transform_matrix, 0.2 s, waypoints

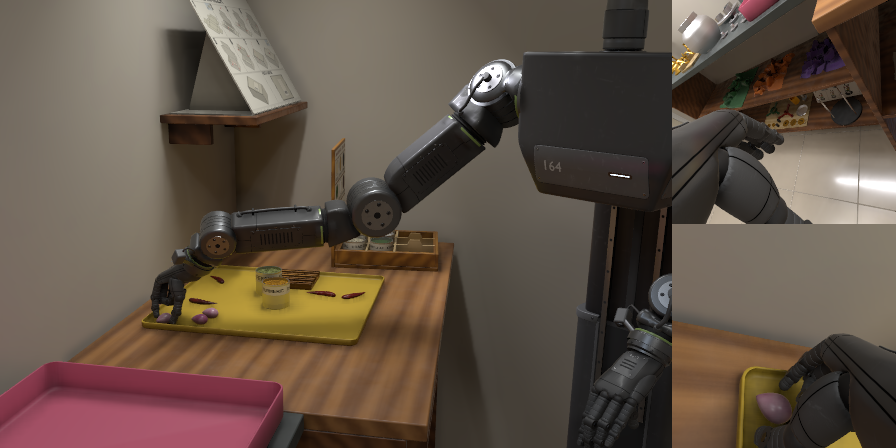R 550 -615 19, 25 4 -97, 16 -99 0, 23, tips 13 14 104, 13 64 105, 5 36 62, -8 34 55, -18 33 50. L 268 149 3, 0 0 -100, -98 18 0, 81, tips 13 10 103, 18 -89 104, 3 -90 105, -11 -90 102, -24 -88 86. Base. Camera 1141 583 521, -63 -74 -24, -76 65 0
right matrix: 0.953 0.164 0.254 0.550 0.160 -0.986 0.039 -0.615 0.257 0.003 -0.966 0.019; gripper: 0.023; thumb: 0.013 0.014 0.104; index: 0.013 0.064 0.105; middle: 0.005 0.036 0.062; ring: -0.008 0.034 0.055; little: -0.018 0.033 0.050
left matrix: -0.176 -0.984 0.002 0.268 -0.984 0.176 0.004 0.149 -0.005 -0.001 -1.000 0.003; gripper: 0.081; thumb: 0.013 0.010 0.103; index: 0.018 -0.089 0.104; middle: 0.003 -0.090 0.105; ring: -0.011 -0.090 0.102; little: -0.024 -0.088 0.086
base: 0.000 0.000 0.000

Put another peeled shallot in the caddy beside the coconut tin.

right matrix: 0.953 0.164 0.254 0.550 0.159 -0.986 0.040 -0.615 0.257 0.003 -0.966 0.019; gripper: 0.016; thumb: 0.013 0.019 0.104; index: 0.013 0.060 0.105
left matrix: -0.175 -0.984 0.002 0.268 -0.984 0.175 0.005 0.149 -0.005 -0.001 -1.000 0.003
